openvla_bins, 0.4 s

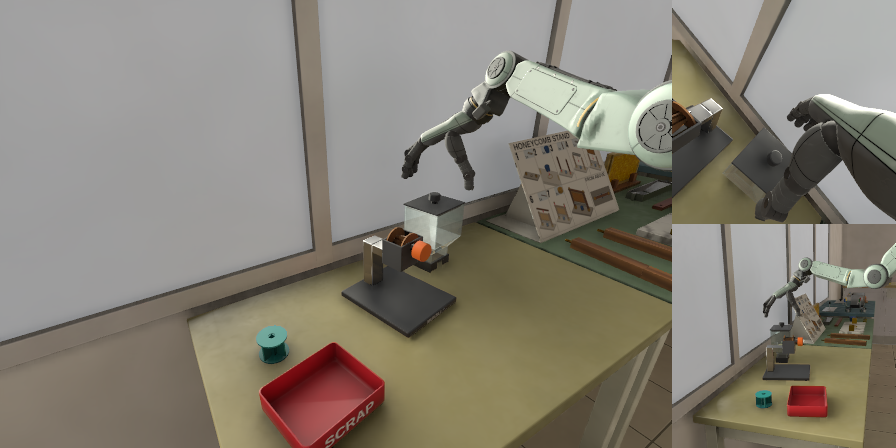R 239 -106 844, 4 91 42, -76 -25 60, 115, tips 19 -22 142, 27 135 143, 5 135 144, -17 136 140. Base. Camera 1260, -5 -91 -41

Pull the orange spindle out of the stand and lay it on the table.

128 126 127 128 128 128 255 128 128 128 126 127 129 128 122 129 128 126 129 128 128 128
